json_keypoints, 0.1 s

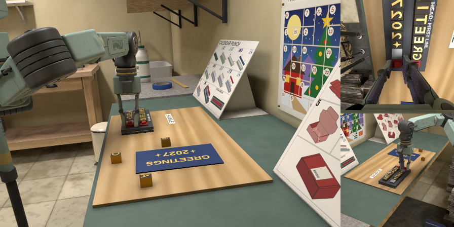R 558 50 909, -5 0 -100, 100 -1 -5, 25. Camera 584 -831 1177, 12 95 -28, 99 -14 -7
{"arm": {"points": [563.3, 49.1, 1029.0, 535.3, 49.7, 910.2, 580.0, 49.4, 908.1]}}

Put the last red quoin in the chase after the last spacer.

{"arm": {"points": [556.4, 48.1, 1026.1, 535.9, 49.0, 906.1, 577.0, 48.7, 906.1]}}
